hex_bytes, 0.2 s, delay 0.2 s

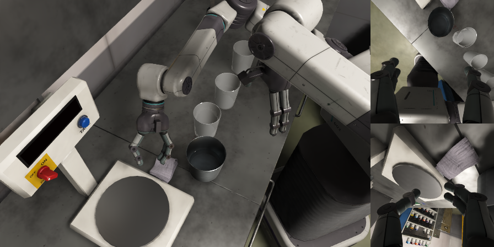R -99 744 390, -8 82 -57, 90 31 32, 47, tips 0 -33 146, 12 32 147, -12 32 147. L 182 532 425, 0 100 0, -34 0 94, 126, tips 0 75 145, 12 -74 147, -12 -74 147. Camera 854, 0 82 57, 100 0 0

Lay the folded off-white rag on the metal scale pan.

84B81C83B7877B798D9E4800800800800800800800800800800800800800800800000800800800800800800800800800
